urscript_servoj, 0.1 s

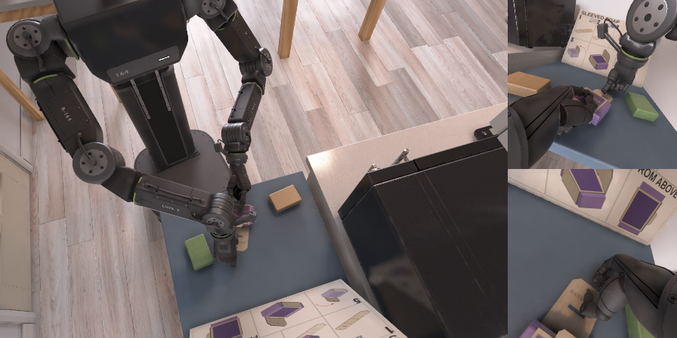R joints 68 3 -85 50 51 -69 89, 622 13 863, -18 28 -94, 82 -49 -30, 11, tips 15 23 91, 14 56 91, 5 37 62, -9 34 55, -18 33 50. L joints 5 30 -37 112 1 -37 95, 491 52 884, 31 -76 -56, -93 -36 -2, 0, tips 28 -66 79, 25 -92 102, 4 -34 54, -9 -32 49, -19 -32 46. Torso joints 773. Base. Camera 824 -62 1808, -38 23 -90, 47 88 2
servoj([1.1911, 0.0453, -1.4863, 0.8792, 0.8919, -1.2093, 1.5497]) # right
rq_move(220) # right
set_thumb([0.015, 0.023, 0.091]) # right
set_index([0.014, 0.056, 0.091]) # right
set_middle([0.005, 0.037, 0.062]) # right
set_ring([-0.009, 0.034, 0.055]) # right
set_little([-0.018, 0.033, 0.050]) # right
servoj([0.0953, 0.5165, -0.6479, 1.9626, 0.0217, -0.6484, 1.6643]) # left
rq_move(255) # left
set_thumb([0.028, -0.066, 0.079]) # left
set_index([0.025, -0.092, 0.102]) # left
set_middle([0.004, -0.034, 0.054]) # left
set_ring([-0.009, -0.032, 0.049]) # left
set_little([-0.019, -0.032, 0.046]) # left
set_torso([0.773])
set_base([0.000, 0.000, 0.0000])

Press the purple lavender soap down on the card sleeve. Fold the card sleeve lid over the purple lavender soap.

servoj([1.1821, 0.0477, -1.4888, 0.9075, 0.8867, -1.2226, 1.5737]) # right
rq_move(222) # right
set_index([0.014, 0.056, 0.092]) # right
set_ring([-0.009, 0.033, 0.055]) # right
set_little([-0.018, 0.032, 0.050]) # right
servoj([0.1001, 0.5175, -0.6501, 1.9581, 0.0357, -0.6604, 1.6666]) # left
set_thumb([0.028, -0.066, 0.080]) # left
set_index([0.018, -0.089, 0.103]) # left
set_base([0.000, 0.000, 0.0001])
